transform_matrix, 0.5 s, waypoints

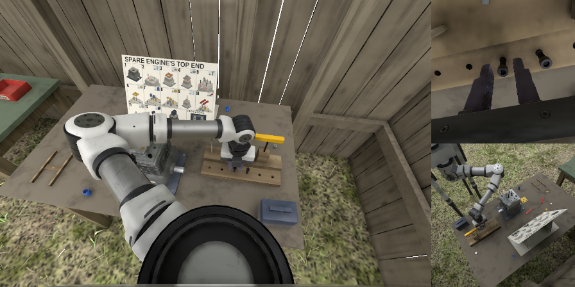R 592 -75 60, 0 0 -100, -15 -99 0, 26. Base. Head 0 54. Camera 243 0 694, 59 0 -81, 0 -100 0
matrix: 0.988 -0.155 0.001 0.592 -0.155 -0.988 0.001 -0.075 0.001 -0.001 -1.000 0.060; gripper: 0.026
base: 0.000 0.000 0.000
head: 0.000 0.944

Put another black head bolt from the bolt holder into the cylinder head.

matrix: 0.987 -0.164 0.002 0.591 -0.164 -0.987 0.001 -0.075 0.001 -0.001 -1.000 0.060; gripper: 0.012
